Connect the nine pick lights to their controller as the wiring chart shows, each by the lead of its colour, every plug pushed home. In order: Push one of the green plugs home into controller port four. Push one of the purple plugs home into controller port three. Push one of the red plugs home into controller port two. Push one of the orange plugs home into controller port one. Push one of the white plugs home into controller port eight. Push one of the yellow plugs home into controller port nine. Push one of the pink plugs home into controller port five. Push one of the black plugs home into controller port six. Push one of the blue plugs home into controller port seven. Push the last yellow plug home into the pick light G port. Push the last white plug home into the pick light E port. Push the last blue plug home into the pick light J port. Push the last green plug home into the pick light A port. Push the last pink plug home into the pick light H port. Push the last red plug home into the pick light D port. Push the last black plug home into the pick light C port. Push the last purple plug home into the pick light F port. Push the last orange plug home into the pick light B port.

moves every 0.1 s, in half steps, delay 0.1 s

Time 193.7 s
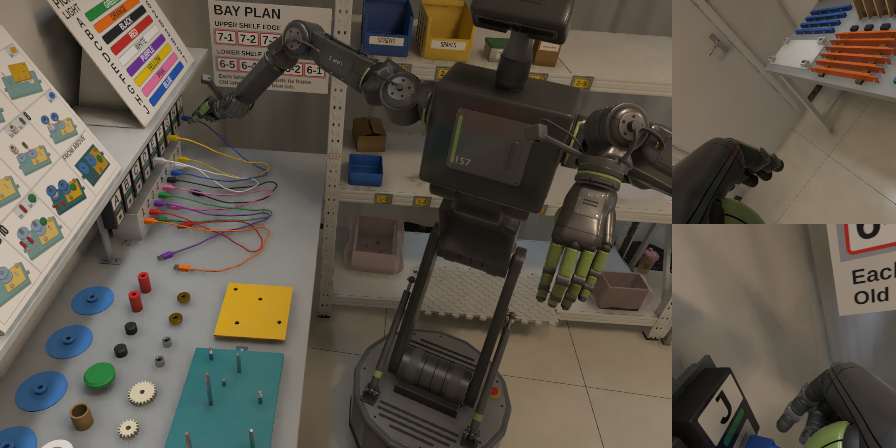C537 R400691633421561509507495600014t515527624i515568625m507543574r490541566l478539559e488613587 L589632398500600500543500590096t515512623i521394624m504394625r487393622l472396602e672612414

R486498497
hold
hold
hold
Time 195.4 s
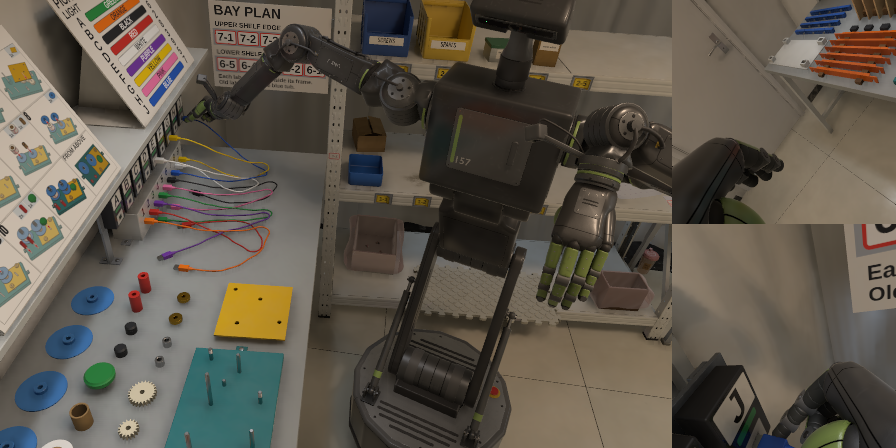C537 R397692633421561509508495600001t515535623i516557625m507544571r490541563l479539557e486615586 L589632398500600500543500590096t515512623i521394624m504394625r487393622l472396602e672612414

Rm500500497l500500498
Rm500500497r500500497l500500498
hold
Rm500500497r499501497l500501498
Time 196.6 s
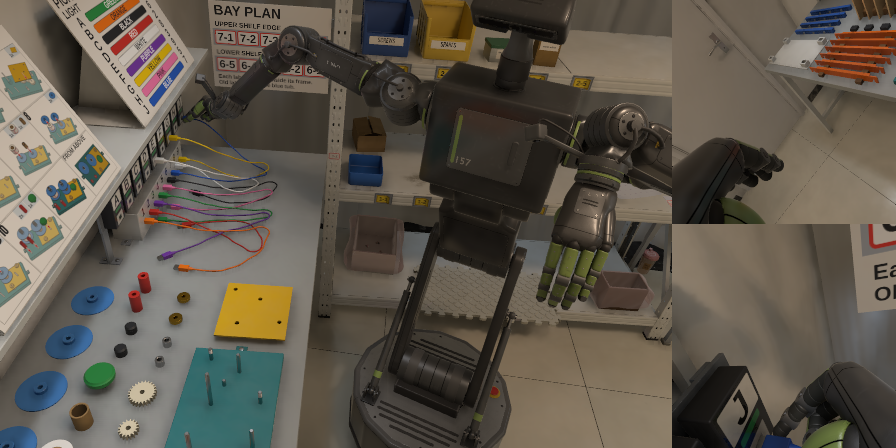C537 R396692633422561509507495600005t516532624i516560625m507544566r491541558l478540553e485615585 L589632398500600500543500590096t515512623i521394624m504394625r487393622l472396602e672612414

R527494498t500501500
hold
R504498500t499500500i499501500m500499503r500499503l500500503
Rt499499501m500498504r500498503
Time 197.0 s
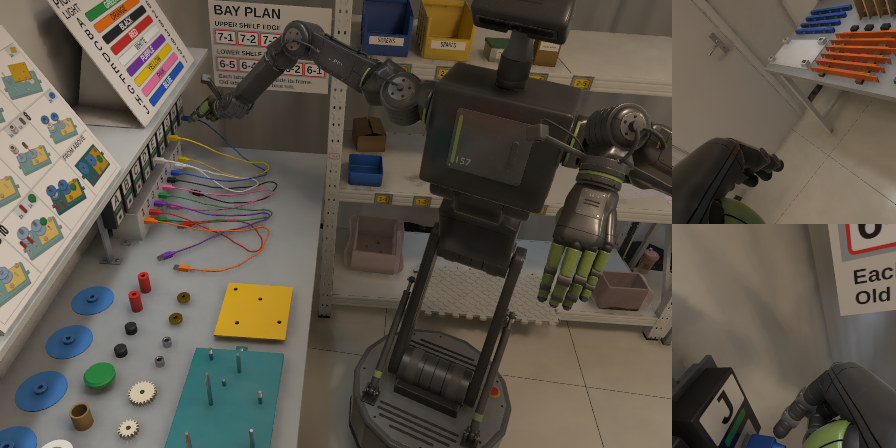C537 R400691633421561509507495600005t516532624i516561625m507544566r491541558l478540553e487613587 L589632398499600500543500590096t515512623i521394624m504394625r487393622l472396602e672612414

Rr499498503l500500503
Rm500500502r499500502
Rm500500502r500500502l500500502
R504496500m499500502r500500502
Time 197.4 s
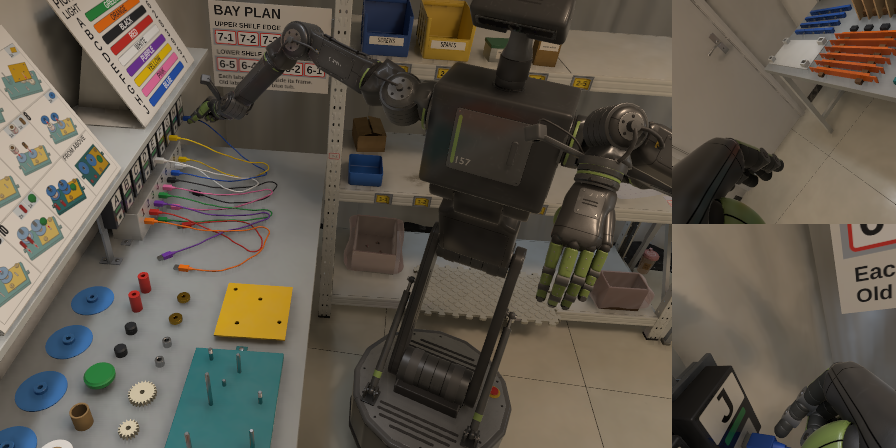C537 R399692633421561509507495600006t515531624i515562625m507542570r490539562l478540557e487613587 L589632398500600500543500590096t515512623i521394624m504394625r487393622l472396602e672612414

R505498498t500506500i501495500m499501504r500501504l501499503
hold
Rt500505500i501495500m500501502
Rt500505499i500496499
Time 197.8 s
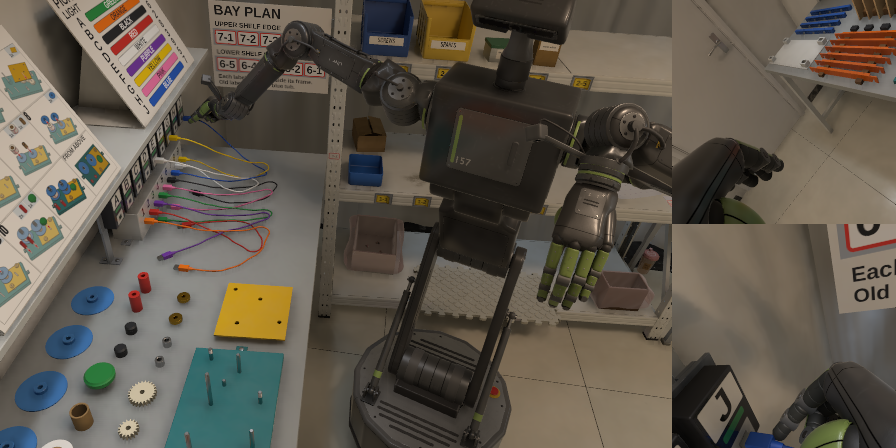C537 R400692633421561509507495600002t515535625i516559626m506543574r490540566l479539560e487613587 L589632398500600500543500590096t515512623i521394624m504394625r487393622l472396602e672612414

Rt501515494i502485494m500500497r500500498l500500498
Rt503526489i504476489r500500497
R499496497t503518493i503482493m500500497r500500497l501500497
R490496494t502517493i503483493m500500497r500500497
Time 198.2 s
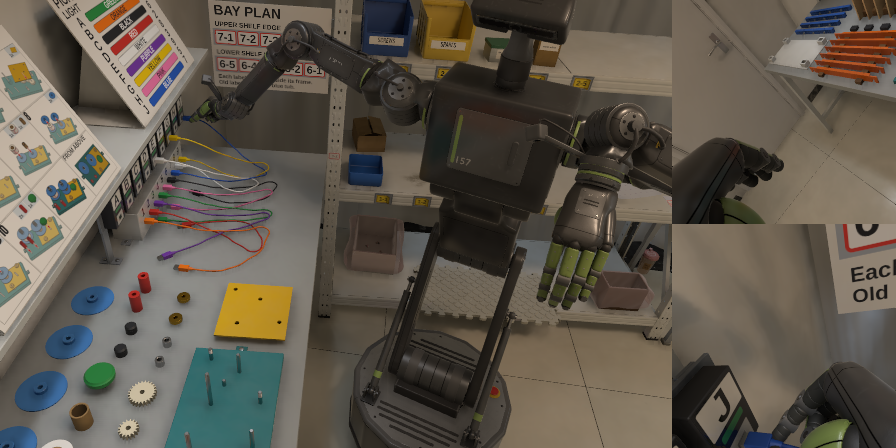C537 R400692633421561509508495600000t515539623i517556625m506543572r490540564l479539558e487613587 L589632398500600500543500590096t515512623i521394624m504394625r487393622l472396602e672612414

R478496489t502518493i503481492m500500497r500500497l501500497
R471498486500498500500t504519492i504480491m500500497r500500497
R467500485t504520492i504479491m500500497l500501498
R471502486t504521491i504478490m500500497r500501498
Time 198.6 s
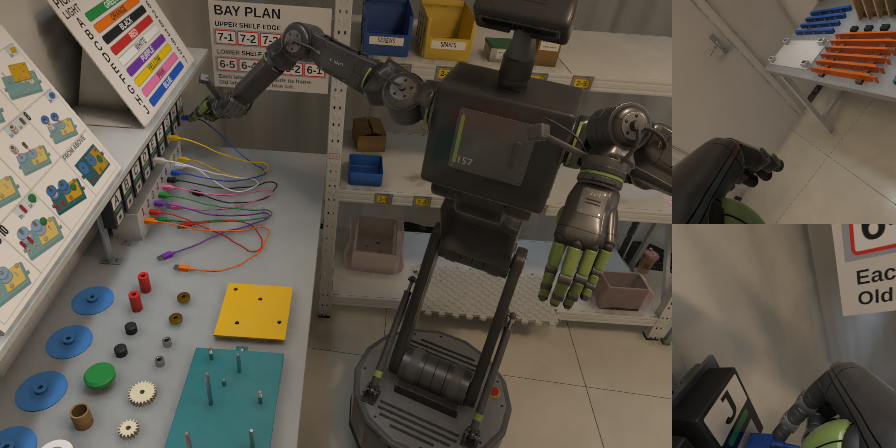C537 R399691633422561510508495600000t514540623i516557625m506544568r490540561l479539555e486614586 L590631398499600500543500590096t515512623i521394624m504394625r487393622l472396602e672612414

Rt504522490i504477489l500501499
Rt505523490i505475488m500501498l500501499
Ri505474488r499501498l500501499
R477502489t505523490
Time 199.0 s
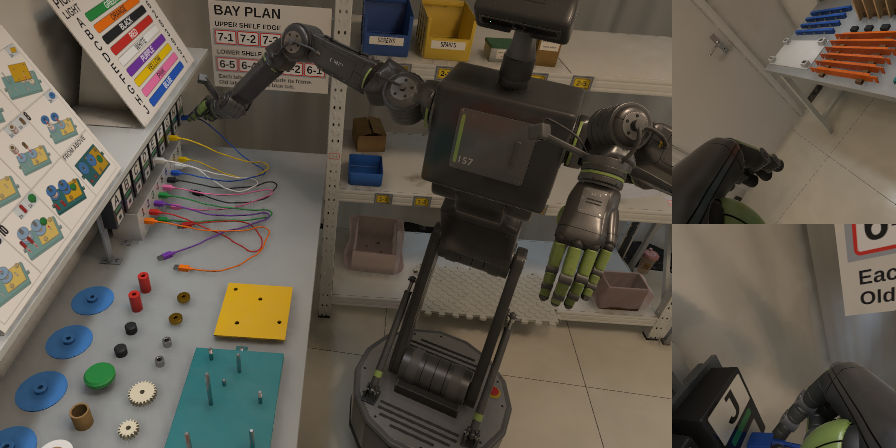C537 R398691633422562510509494599000t513541623i516557625m506544565r490541559l479541553e486614585 L590631398499600500543500590096t515512623i521394624m504394625r487393622l472396602e672612414

R485502494t504515494i504481492m500499501r500500501l500500501
R493500502t502500499i501495498m500499505
R497498503t501489501i499506500m500499507r500499506l501497504
R497496501t500488501i498508500m500500506l500499503
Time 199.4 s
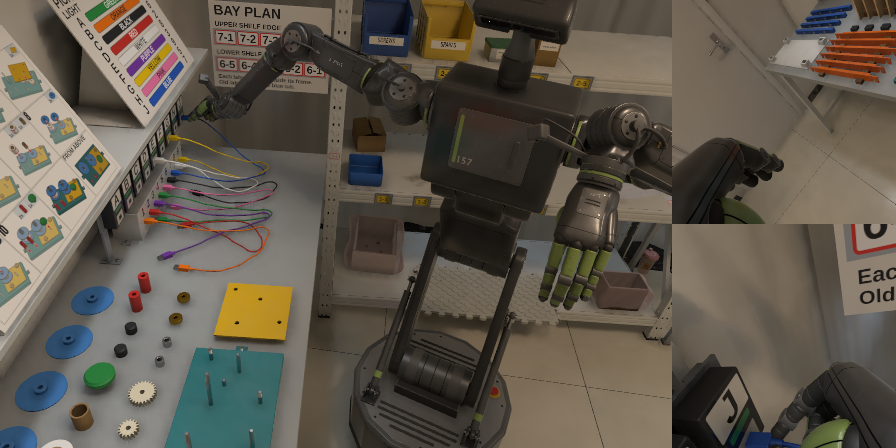C537 R399691633422562509508495600000t514539623i517558625m506544568r490541560l478541554e486614586 L590631398499600500543500590096t515512623i521394624m504394625r487393622l472396602e672612414

R503494497t501488502i498508501m500500505r500499504
R514490497t501495501m500500502r500500502l500500502
R528482500t500499500i499500500m500500501r500500502l501499503
R541476499t500502500i500499500
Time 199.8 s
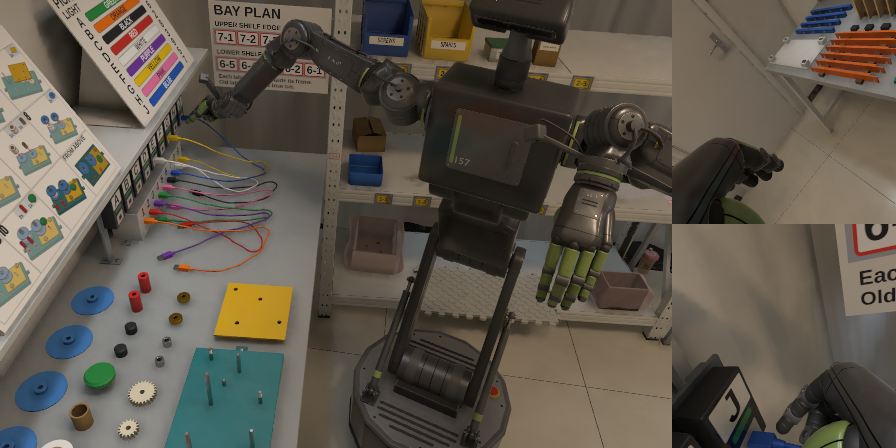C537 R399690632422561509507495600013t515527625i515566626m506543574r490540565l478539558e487612587 L589632398500600500543500590096t515512623i521394624m504394625r487393622l472396602e672612414

R549474489
R549474474501500498500t500506500i501494500
R529484443t500506500e519472507
R511492412501500496500t500505500i501494500e503486497
